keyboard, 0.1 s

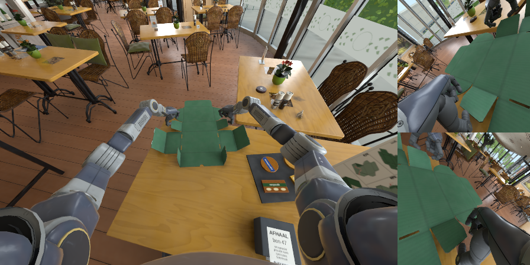R 169 622 593, -1 100 2, -60 -3 80, 27, tips 13 17 107, 16 76 108, 6 43 74, -10 40 66, -21 39 60. L -160 624 582, 2 100 3, -54 3 -84, 27, tips 13 -18 107, 16 -75 107, 6 -44 74, -10 -40 66, -21 -39 60. Base. Head -3 52. Camera 656, 0 78 62, 100 0 0

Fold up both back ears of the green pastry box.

R> a12 r8 s1 e2 j1 x3 L> d11 r8 q1 l1 x2 thumb 1 0 0
